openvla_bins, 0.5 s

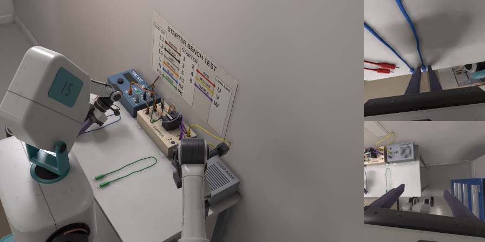R 27 206 1111, 1 53 85, 37 79 -50, 128. L -474 57 1766, -71 69 12, 50 62 -60, 22. Base. Camera 1309, 10 -73 -68

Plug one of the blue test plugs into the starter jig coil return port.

128 128 128 128 128 128 255 129 125 126 130 129 126 0 128 128 128
